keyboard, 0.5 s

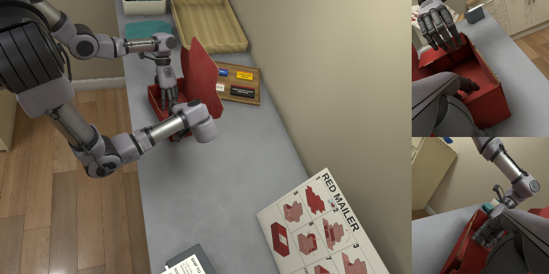R 1 907 725, -15 94 29, -43 -33 84, 78, tips 15 -6 124, 23 79 125, 5 95 125, -14 84 122, -35 82 109. L -78 971 912, -18 98 -4, -48 -5 88, 79, tips 14 -29 124, 27 -117 119, 5 -129 118, -18 -122 116, -39 -98 105. Base. Camera 986, 10 80 59, 99 -12 0

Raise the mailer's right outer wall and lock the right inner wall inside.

R> d1 f20 s3 k12 l6 x3 index 0 -4 0 ring 1 -8 0 little 2 -7 0 L> x1 ring 0 0 -1
